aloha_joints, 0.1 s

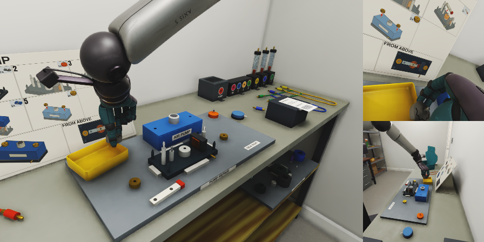R joints -21 87 48 67 71 -64 -63, 555 386 89, -1 0 -100, 96 -26 -1, 28, tips 15 24 124, 23 67 125, 6 66 125, -10 41 62, -22 40 56. Torso joints 891. Camera 72 455 369, 80 -41 -45, -43 -90 5
[-0.362, 1.515, 0.837, 1.169, 1.245, -1.116, -1.108, 0.29, 0.015, 0.024, 0.124, 0.023, 0.067, 0.125, 0.006, 0.066, 0.125, -0.010, 0.041, 0.062, -0.022, 0.040, 0.056, 0.891]

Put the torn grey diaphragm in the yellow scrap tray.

[-0.508, 1.635, 0.861, 0.869, 1.320, -1.186, -1.122, 0.25, 0.015, 0.026, 0.123, 0.023, 0.065, 0.125, 0.006, 0.066, 0.125, -0.010, 0.041, 0.062, -0.021, 0.040, 0.056, 0.891]
